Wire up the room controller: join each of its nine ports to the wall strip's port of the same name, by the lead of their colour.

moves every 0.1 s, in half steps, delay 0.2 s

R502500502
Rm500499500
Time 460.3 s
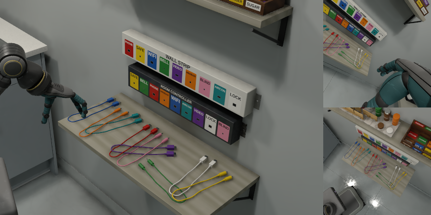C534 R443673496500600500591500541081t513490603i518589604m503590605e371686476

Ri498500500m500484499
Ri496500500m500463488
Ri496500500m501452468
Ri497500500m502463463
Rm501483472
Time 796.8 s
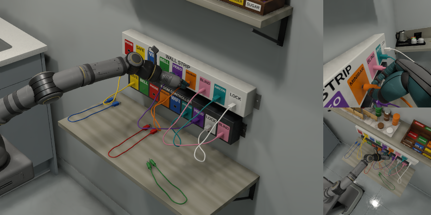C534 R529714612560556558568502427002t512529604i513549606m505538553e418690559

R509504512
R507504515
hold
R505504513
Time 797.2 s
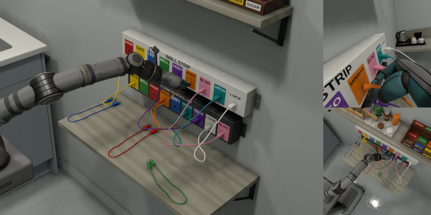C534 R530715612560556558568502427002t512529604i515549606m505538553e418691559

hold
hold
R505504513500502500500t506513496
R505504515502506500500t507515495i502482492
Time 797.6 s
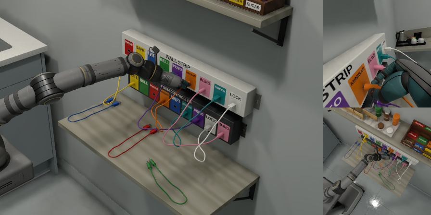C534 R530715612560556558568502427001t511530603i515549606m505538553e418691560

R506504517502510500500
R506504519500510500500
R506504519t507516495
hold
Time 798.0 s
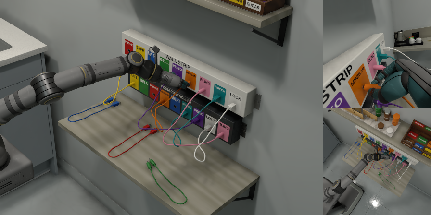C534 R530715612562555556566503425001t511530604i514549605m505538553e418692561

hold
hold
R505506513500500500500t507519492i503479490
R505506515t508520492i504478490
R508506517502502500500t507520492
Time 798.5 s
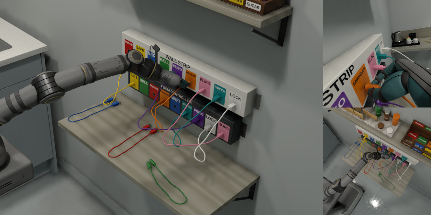C534 R530714613564556553563502423001t512530604i514549605m505538553e418692563

R508506519
hold
Rt503521492
hold
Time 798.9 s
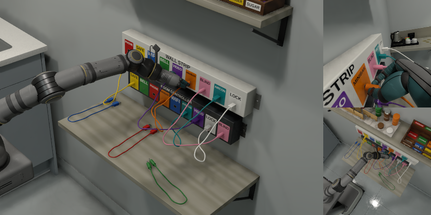C534 R530715613564556553562502422001t512530604i513549605m505538552e418693564

hold
R507506515
hold
Rt506517493i504480491
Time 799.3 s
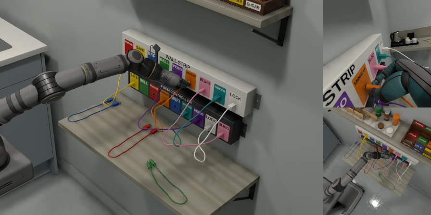C534 R530715614565555552562502421000t510531604i513549605m505538552e419693565

R504506509t506514495i503483493
R503504503500500500500t506512496i502485494
R502502502t506510497i502487495
R502502500t505510497i502488496
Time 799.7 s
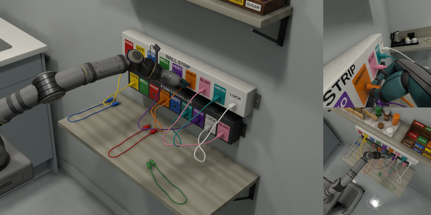C534 R530715614565555553562502421000t510531604i513549605m505538552e419693565

R502500500t505509497i502489496
Ri502490497
Rt504508498
Ri501491497
hold
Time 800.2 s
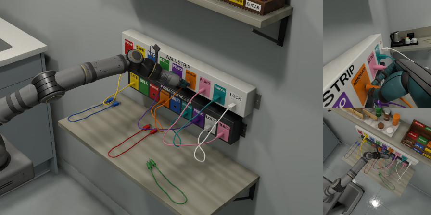C534 R530715613565555552562502421001t512530604i514549605m505538552e418692563

Rt502507498i501493498
Rt501503499i501498499
Rt500499500i501500500
Ri500501500
Rt500498500i500502500
R500502500t500498500i499503500
Rt500495500i499506500m500500501
Rt500494500i499506500m500499504
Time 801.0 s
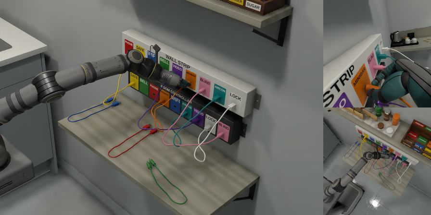C534 R530715613565555553562502421004t512528604i514550606m505538552e418692564

Rt501496500m500499503
Rm500499506
Rm500500503
Rm500500502
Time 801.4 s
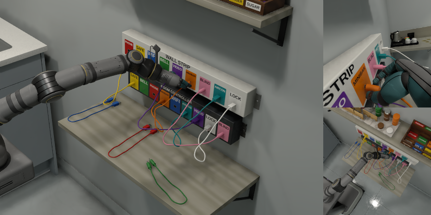C534 R530715613565555553562502421012t512522604i513556606m505537555e418692563

Rm500500502
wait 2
R495500495505498493500m500500502
R489504488513498485500e490476463
R486506483518496480500m500500502
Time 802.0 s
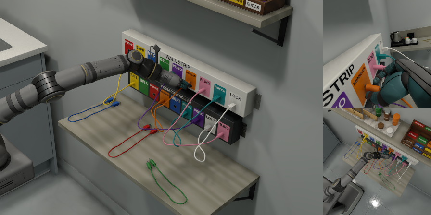C534 R530715613565555553562502421012t513522604i513557606m505537560e418692563

R484508481520496477500
R487508487523494472500
R490510490526492470500
R494510493529492467500
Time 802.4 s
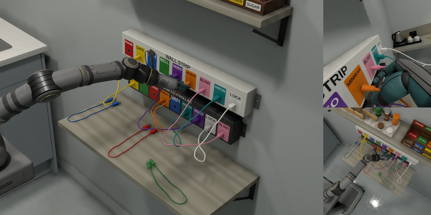C534 R528715611569543558563502423012t513522604i513557606m506536562e416687557

R497510495531492466500
R497508497533492466500e522538462
R497506497531492466500
R498502498523494476500
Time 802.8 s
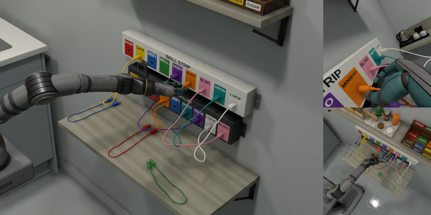C534 R527716610573519566567502426012t513522604i513557606m506536562e416687552

R498500500513496487500
hold
hold
hold
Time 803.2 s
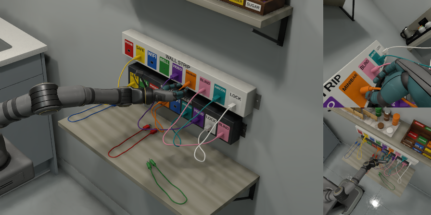C534 R526717609571498570570503429012t513522604i513557606m506536562e419693547

R500504500t500502500i500497500
R500506502500502498500t500505500i500494500
R502506502i500494500
Rt500504500i501494500
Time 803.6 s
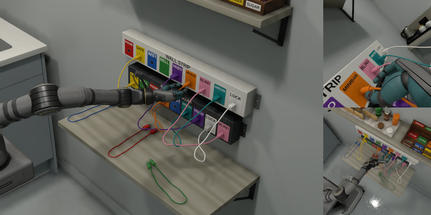C534 R526717609571497570570503429011t513523604i513556606m506536562e419694547

Rt500504500i501494500
Rt500504500i501494500
Rt500504500i501494499
Rt500504500i501493499
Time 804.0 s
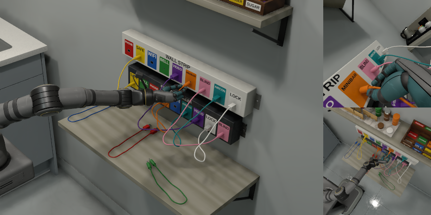C534 R527717609572496570570502428002t513528604i514548606m506536562e420695547

R500500500t500501499i500497499
Rt500507498i501492497m500500499
Rt501514495i502485494m500500497
Rt502518494i503484493
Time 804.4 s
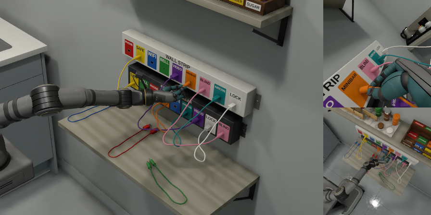C534 R527717609572496570570502428000t513529605i514544606m506536562e420694547

Rt502519494i503484493m500500497
Rt501517495i502487494m500500497
Rt501512497i502490496
R500498502t501510498i501491497m500500497
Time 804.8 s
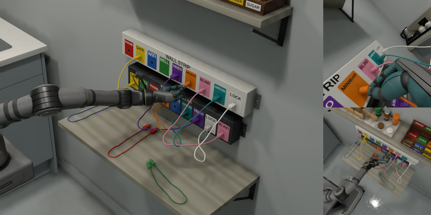C534 R527717609572496570570502428000t513529605i514543605m506537559e420695547

R503492503498498500500
R507486505t501510497m500500498
R510488510t502511496i501489496m500501498
R514494515t502513495i501488495
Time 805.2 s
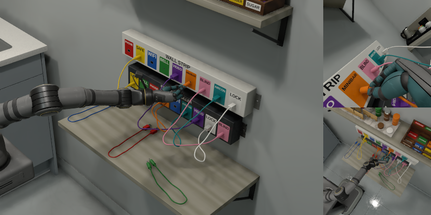C534 R527717609571497570570502429000t512530605i515543606m506537556e420694547

R515498521t502515495i501487494m500501498
R515500521t502515495i502487494
R515502521t503515495i502486494
Rt503511496i498490495
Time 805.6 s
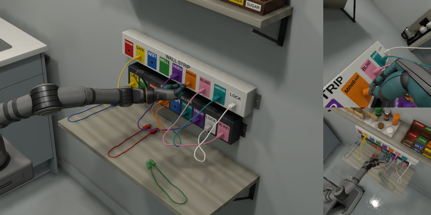C534 R528715610571497570570502429000t511535603i518539604m506538553e420694548

Rt504512495i500488494
Rt506514495i502487494
hold
hold
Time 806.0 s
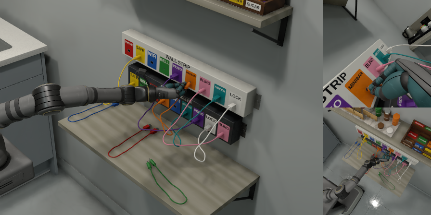C534 R529716613571497571571502429000t508535603i516536603m506538553e421696550

hold
hold
hold
Rt506513496i502491496m500500499
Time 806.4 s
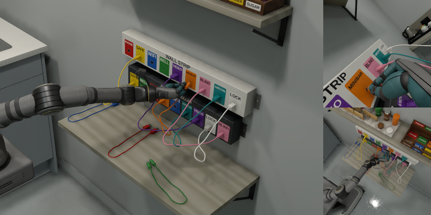C534 R529716613571497570571502429000t508535603i516535603m506538553e421696550

Rt505504500i501500500m500501498
Rt504503499i501501500m500500501
Rt504504499m500499503
Rm500499504
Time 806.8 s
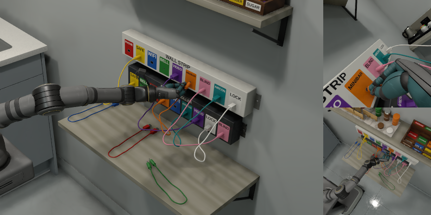C534 R529716612571497570571502429000t508533604i516536603m506538552e421696550

R500498500t504510497i501495497
R500492500497500505500t504508498i500497498m500500501
R498486502492500510500
R500478500485500516500t504502499i498503500m500500501
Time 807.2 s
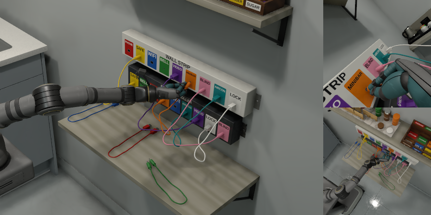C534 R529716612571497570571502429000t509534604i518535603m506537555e421696550

R502476500482500518500t504492500i497511502m500499504
R502480500483498516500t504485501i497520502m500499506
R500490502490496510500i497519502m500500506
R502496500493496506500
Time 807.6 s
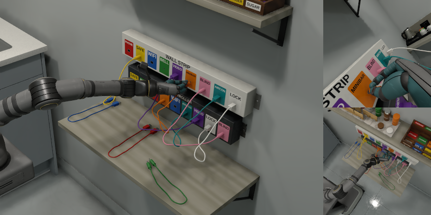C534 R529713612571510570570502429000t510532604i516543604m506537558e418691551

R503498495495494505500
R505498495493492508500t500498500
R505498493492490508500
R505498495490490508500
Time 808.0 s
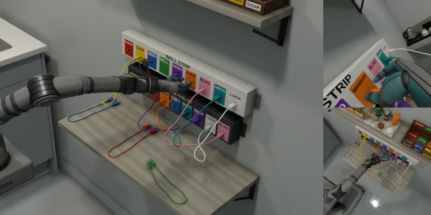C534 R530712612568516572572502431015t513520605i513559606m506537562e417689552

R505496495490492508500
R503496497493492508500
R503498497495494505500
R502498498497496503500
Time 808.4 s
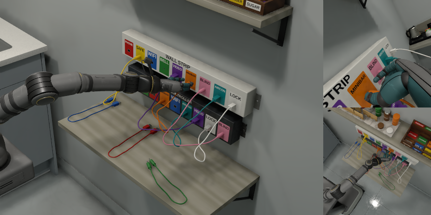C534 R530712611563524574576502435016t513520605i513559606m506537562e416687552

hold
hold
R500500500
hold
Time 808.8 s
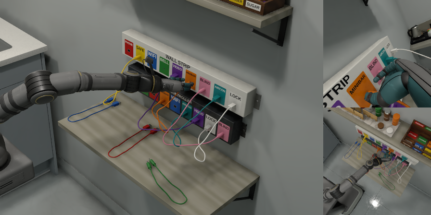C534 R531712611561526575577502437016t513520605i513559606m506537562e415686553

hold
R498506500497500503500
R496510501491498504500t500502500i500497500
R494514501489498507500i499498500
R494516501487498507500
R496514499489498507500
R496512501491498506500
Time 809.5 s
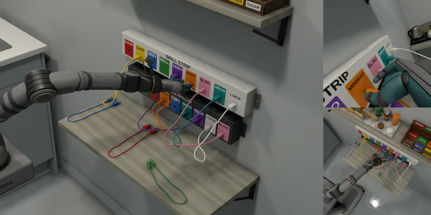C534 R530714611559530574578501437014t513521605i513557606m506537562e415685554

hold
R498504500496500501500
R500500498498500500500
R500500500
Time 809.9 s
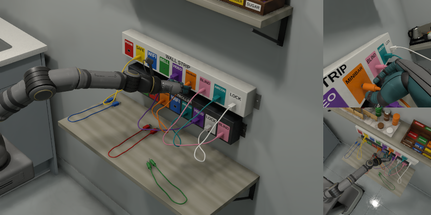C534 R529716611557537573578501438013t513521605i512557606m506537562e414684555

hold
hold
hold
hold
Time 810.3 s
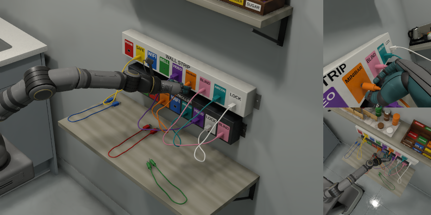C534 R529716611557537573578500438013t513521605i512557606m506537562e414684556

R500500498t500505500i501493500
hold
Rt500505500i501492500
R498498498t500505500i501493500
Rt500505500i501493500
Rt500502499i501495498
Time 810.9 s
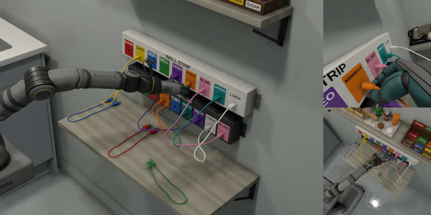C534 R529716611557537573579500438005t513526605i513550606m506537562e414684555

R500500500t500506498i501491497m500500498
Rt501511496i502488495m500500497
Rt501512496
Rt501513496i502487495m500500497
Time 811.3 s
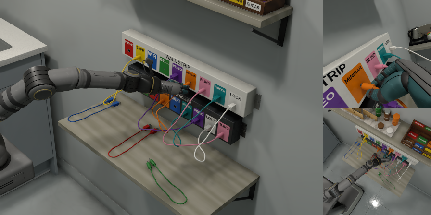C534 R529716611557537573578500438004t513526605i513548606m506537562e414684555

Rm500500497
R500498500500502500500
R498496502502508498500t501513496i503486495m500500497
R499496504503514497500
R500494508503518497500i502486495m500500498
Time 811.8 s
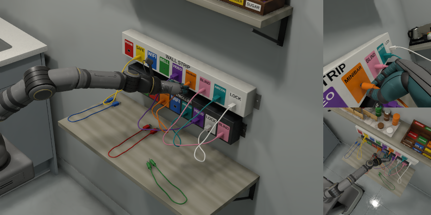C534 R529716611558537573578500438003t513527604i513548606m506537558e414684555

R501496512503518497500m500500498
R503496514502514498500
R505498513502510498500
R507500511t504513496m500501498
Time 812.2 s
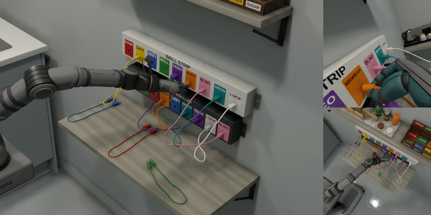C534 R529715611565535567572500431002t511527604i513548606m506537555e414684557

hold
hold
hold
R505502511505502497500t504515495i503484493
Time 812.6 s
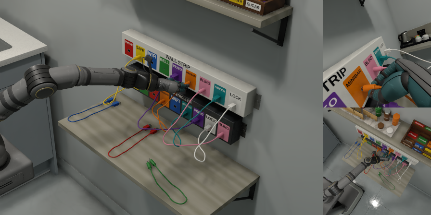C534 R529715611568534565569500427002t510528604i513548606m506538553e414685559

R505504513509504494500t504517494i504481492
R505506515512504491500t504518494
R506504517510504492500
R506502517507502494500
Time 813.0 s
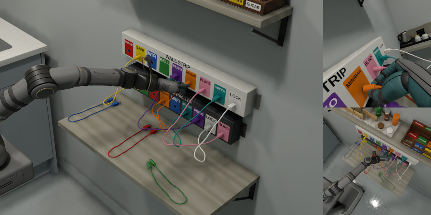C534 R529715611570532564568500426002t510528604i513547606m506538553e414685559

hold
hold
hold
R505502511t506515495i503483493m500499501
